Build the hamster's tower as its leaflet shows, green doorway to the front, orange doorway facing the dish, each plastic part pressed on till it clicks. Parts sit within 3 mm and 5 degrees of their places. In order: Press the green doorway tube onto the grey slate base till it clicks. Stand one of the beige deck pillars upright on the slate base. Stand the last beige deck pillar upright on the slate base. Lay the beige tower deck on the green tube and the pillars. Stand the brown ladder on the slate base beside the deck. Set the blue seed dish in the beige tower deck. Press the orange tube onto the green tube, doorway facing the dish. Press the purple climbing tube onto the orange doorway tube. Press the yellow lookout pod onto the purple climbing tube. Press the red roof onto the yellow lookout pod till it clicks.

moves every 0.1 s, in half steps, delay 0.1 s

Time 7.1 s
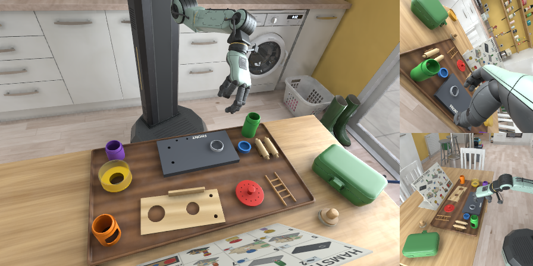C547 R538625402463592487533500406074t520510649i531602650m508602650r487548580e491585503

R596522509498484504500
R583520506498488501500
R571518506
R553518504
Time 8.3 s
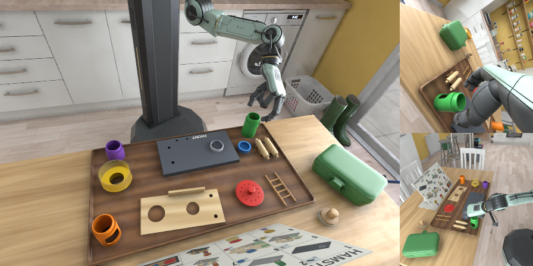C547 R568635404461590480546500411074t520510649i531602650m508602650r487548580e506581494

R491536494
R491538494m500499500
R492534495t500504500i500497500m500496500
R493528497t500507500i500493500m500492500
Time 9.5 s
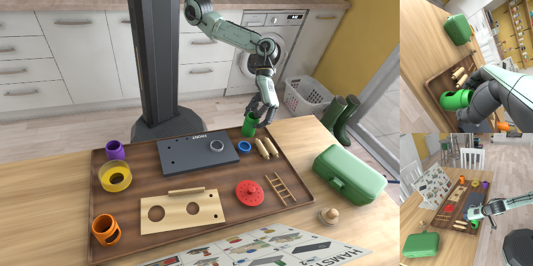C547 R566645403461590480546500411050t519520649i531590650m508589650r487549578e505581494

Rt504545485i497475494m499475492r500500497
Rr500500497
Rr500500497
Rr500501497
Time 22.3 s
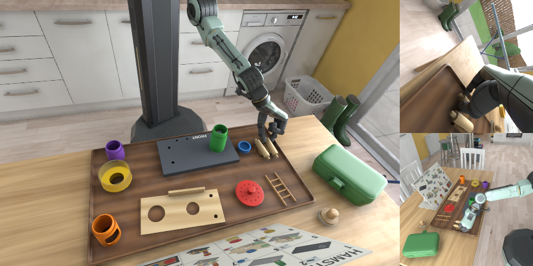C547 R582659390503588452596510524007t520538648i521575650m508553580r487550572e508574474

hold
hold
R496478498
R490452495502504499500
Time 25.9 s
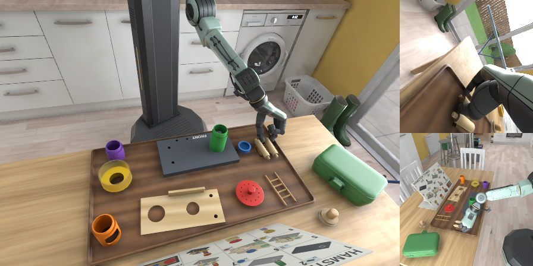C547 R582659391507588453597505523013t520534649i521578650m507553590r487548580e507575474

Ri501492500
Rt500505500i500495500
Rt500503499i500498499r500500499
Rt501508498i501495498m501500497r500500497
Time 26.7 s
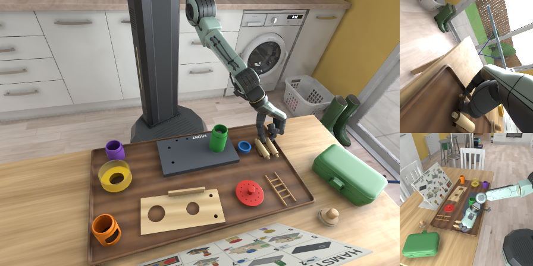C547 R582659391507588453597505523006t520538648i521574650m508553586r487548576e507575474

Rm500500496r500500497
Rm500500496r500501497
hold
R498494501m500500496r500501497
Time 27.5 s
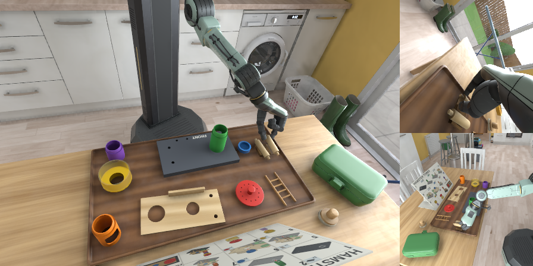C547 R580651390506589455598503520006t520539649i521574650m508553577r487550569e503577477

R440428467524542482500r500501499
R435430463527548480500
R434436462528548477500
R434444464530548476500
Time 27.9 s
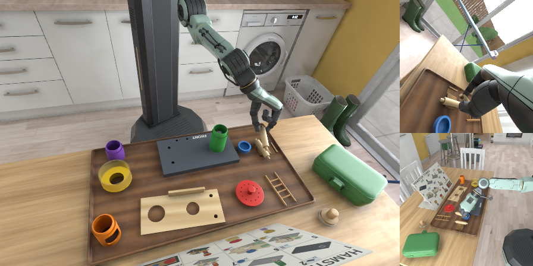C547 R566636384508595470598487486007t520539649i521574650m508554575r486551568e496579479

R433452467529550474500
R431460468526548474500
R430466469526548474500
R427470469526546474500
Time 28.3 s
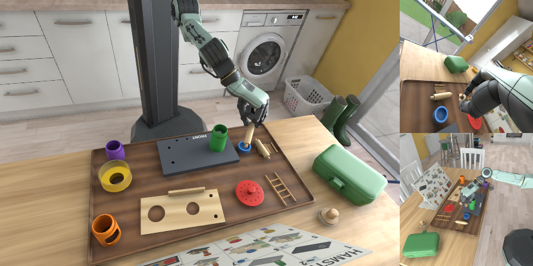C547 R553626378519597484585476453007t520539649i521574650m508554575r486551568e492580480

R427476469526546471500
R426484472525546469500
R425488473522546469500
R423490474522546469500
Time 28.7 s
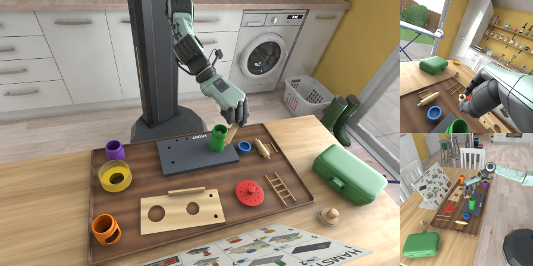C547 R536620371540592494551472419007t520539649i521574650m508554575r486551568e485581483

R421492475521544467500
R419498474520544465500
R416504474519544464500
R416510474518544465500
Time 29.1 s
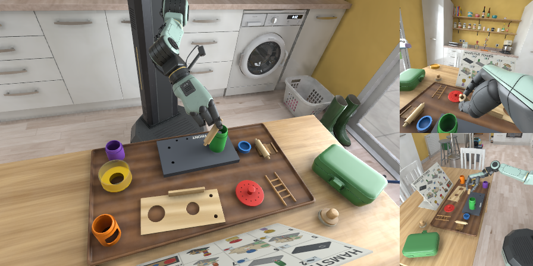C547 R518618366561579490513478403007t520539649i521574650m508554575r486551568e481582486

R414518475518542465500
R415528477515540464500
R424540478513538465500
R434550483511532469500
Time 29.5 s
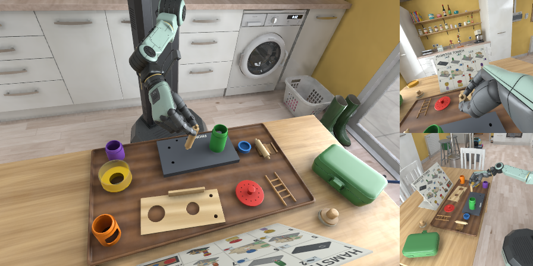C547 R502621361575563479481490402007t520539649i521574650m508554575r486551568e478582486

R445550486508526476500
R457548490505520482500
R474544493503514491500
R488534496502508496500
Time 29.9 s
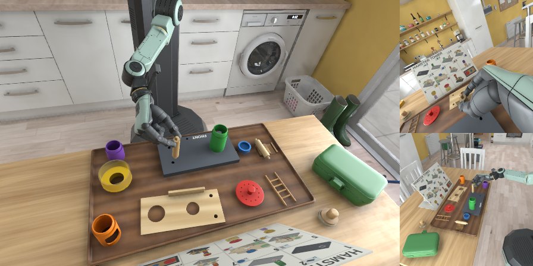C547 R489633357581547466460503408007t520539649i521574650m508554575r486551568e475581483

R494516499
hold
hold
hold
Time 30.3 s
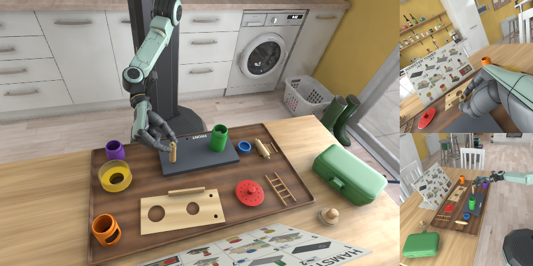C547 R488636357581547464458504409007t520539649i521574650m508554575r486551568e474580482

R501502502
R502504503502500499500
R502508506
R501510504
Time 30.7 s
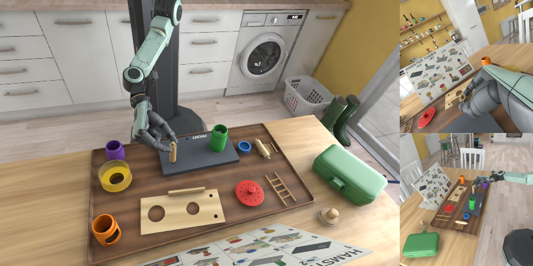C547 R488637357581547465458505409007t520539649i521574650m508554575r486551568e474580482

R498510501
R499510498
R500512500
R500510500
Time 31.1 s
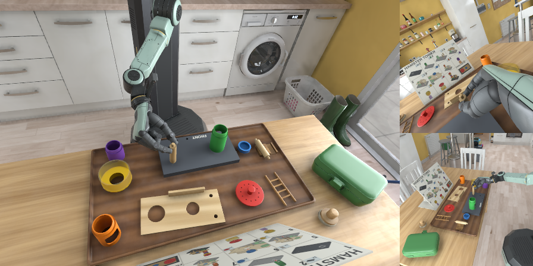C547 R488639357581547465458505409007t520539649i521574650m508554575r486551568e474580482

R500510500
R500508500
hold
hold
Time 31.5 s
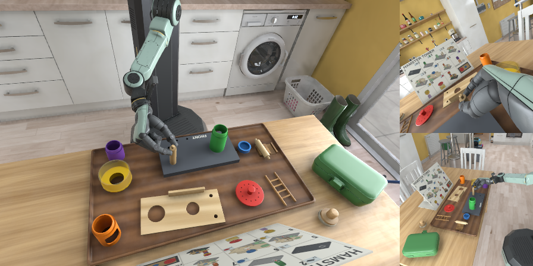C547 R488641357581546465458505409007t520539649i521574650m508554575r486551568e474580480

hold
Rt500505499i501495499
Rt500499500i500501500
hold
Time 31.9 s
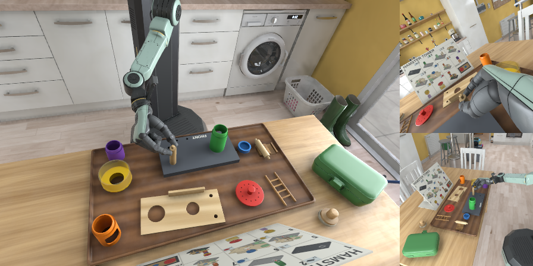C547 R488641357581547465458505409007t520538649i521574650m508554575r486551568e474580480

hold
Rt500499500i500501500
Rt500499500i500502500
Rt500494500i499506500m500500501r500499501
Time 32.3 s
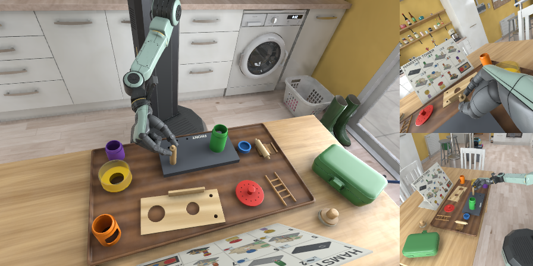C547 R488641357581547465458505409010t520537649i521576650m508554575r486551568e474580480

Rt500493500i499507500m500499506r500498506
Ri499505500m500499507r500497508
Rm500500507r500498508
Rm500500504r500499506
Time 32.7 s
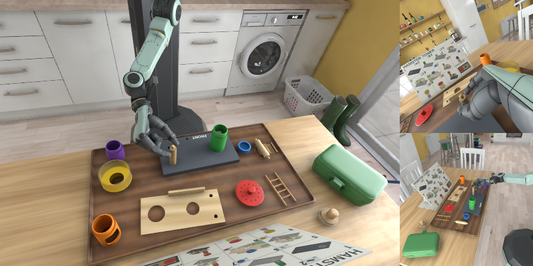C547 R488641357581547465458505409019t519530649i520583650m508553580r487549573e474580480

Rr500500504
Rm499500503
hold
Rm500500503r500500501
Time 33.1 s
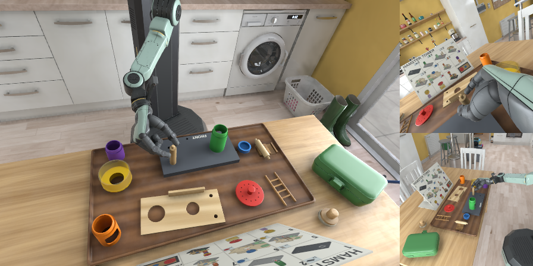C547 R488641357581547465458505409020t519530649i520583650m508553584r487548579e474580480

Rm500500503
R498498501
R484488508m500500502
R470476520500498500500m500500502
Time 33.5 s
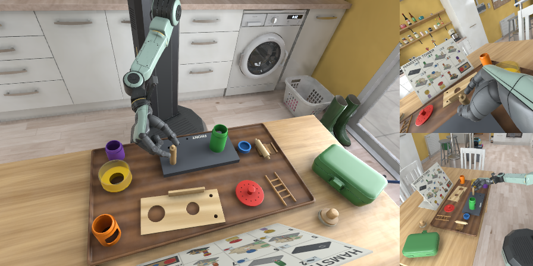C547 R488641357581547465458505409020t519529649i520583650m508553588r487548580e474580481

R475456538495488510500
R492444553490478521500t500502500i500498500
R522442560486468530500t500503499
R553448559485460536500t501507499i501494499m500500498r500500498
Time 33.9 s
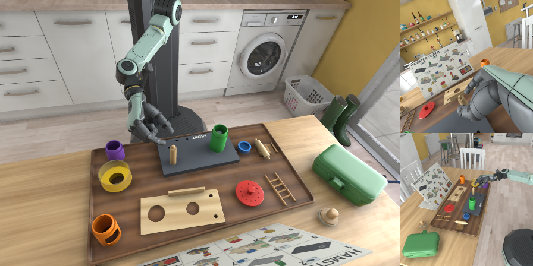C547 R484631367579555471468496405019t520530649i520583650m508553590r487548580e475583492

R572462548481454536500t500501500i500499500m499500500r500501500
R579476537480454535500m500500501r500500501
R581486528480454535500m500500501r500500501
R581490526477454534500
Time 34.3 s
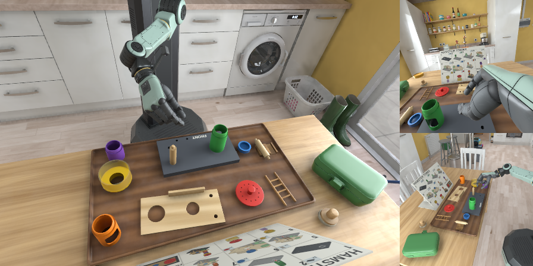C547 R499624378567573487504479402015t520533649i520581650m508552590r487548580e479584496

R582494523476454533500
R581498521475454531500
R580500520475454531500
R579502518474454529500
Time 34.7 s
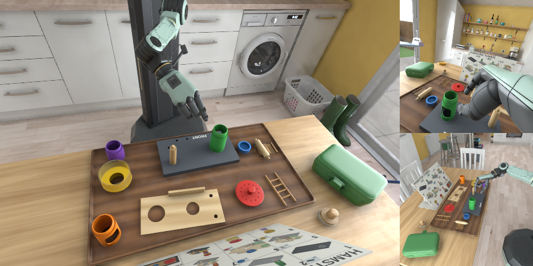C547 R514624382551586492539469413016t520532649i520581650m508553590r487548580e481584496

R578506516473452527500
R578510516473454527500
R578514516471454526500
R576520515470452524500
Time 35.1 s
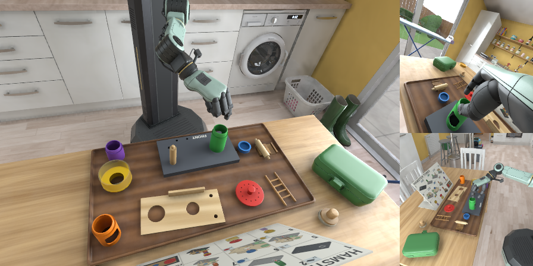C547 R530626385533594488573467440016t520532649i520581650m508553590r487548580e484583492

R575526513470452524500
R574532511470454524500
R576536507471454521500
R576542507472454519500
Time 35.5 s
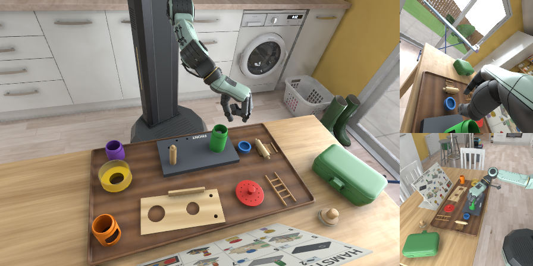C547 R549633388519595474596477483016t520532649i520581650m508553590r487548580e490581485

R570546504472458516500
R564546503475462514500
R559544502480466513500
R552540502482472509500
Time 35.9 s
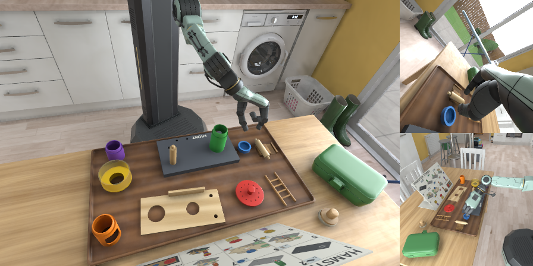C547 R562642388516591463598488514016t520532649i520581650m508553590r487548580e495579480

R537536502487482506500
R521532503494490502500
R510518501497496499500
hold
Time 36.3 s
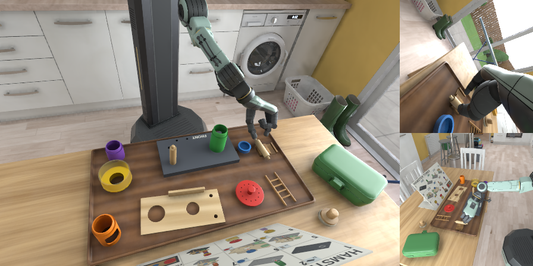C547 R571651388518588457595496530016t520532649i520581650m508553590r487548580e500577475

R500500500500500500500
R498500501
R500502500
R499512498
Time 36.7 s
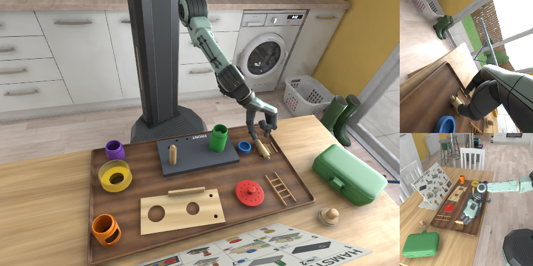C547 R571651388518588456595496530016t520532649i520581650m508553590r487548580e500576475

R499522498
R499528498
R500528500
R500524500
